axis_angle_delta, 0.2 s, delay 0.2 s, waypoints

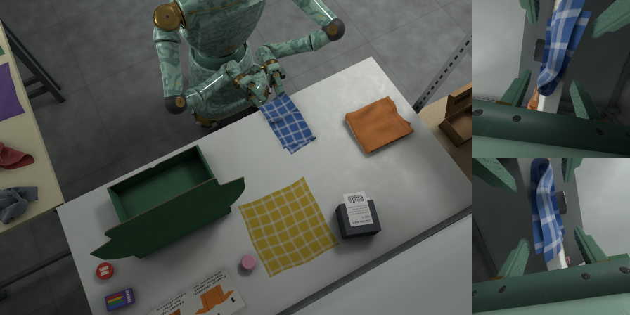R 527 -30 794, 98 21 0, 0 0 100, 69. L 527 55 796, 98 -20 -2, -1 2 -100, 62. Base. Camera 1223 -428 2210, -35 13 -93, 45 89 -5

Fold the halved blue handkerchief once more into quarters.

right position: 0.0 0.0 0.0; rotation: 0.88 0.05 0.48 0.8; gripper: 5.2
left position: 0.0 0.0 0.2; rotation: -0.08 0.46 -0.89 0.1; gripper: 4.8
base: -0.1 0.0 0.0
